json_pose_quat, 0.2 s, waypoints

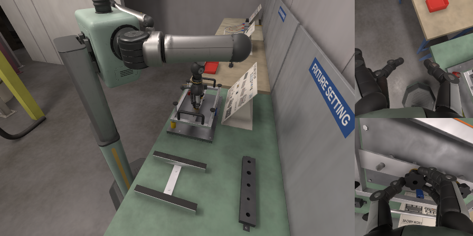R 420 -167 138, 3 -1 -100, 50 86 1, 39, tips 0 -26 144, 23 17 145, 0 31 147, -23 22 146. L 527 336 244, 57 14 -81, 26 -96 2, 44, tips 0 31 145, 23 -102 129, 0 -30 147, -23 -100 132. Base. Camera -150 -821 772, 41 63 -66, 83 -56 -2
{"right": {"position": [0.420, -0.167, 0.138], "rotation": [0.013, 0.260, 0.965, 0.000], "gripper": 0.039, "thumb": [0.000, -0.026, 0.144], "index": [0.023, 0.017, 0.145], "middle": [0.000, 0.031, 0.147], "ring": [-0.023, 0.022, 0.146]}, "left": {"position": [0.527, 0.336, 0.244], "rotation": [0.032, -0.943, -0.129, -0.306], "gripper": 0.044, "thumb": [0.000, 0.031, 0.145], "index": [0.023, -0.102, 0.129], "middle": [0.000, -0.030, 0.147], "ring": [-0.023, -0.100, 0.132]}, "base": [0.000, 0.000, 0.000]}

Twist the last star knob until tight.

{"right": {"position": [0.424, -0.166, 0.138], "rotation": [0.015, 0.269, 0.963, 0.001], "gripper": 0.042, "thumb": [0.000, -0.027, 0.144], "index": [0.023, 0.019, 0.145], "middle": [0.000, 0.032, 0.147], "ring": [-0.023, 0.024, 0.146]}, "left": {"position": [0.527, 0.337, 0.243], "rotation": [0.033, -0.943, -0.126, -0.306], "ring": [-0.023, -0.104, 0.128]}}
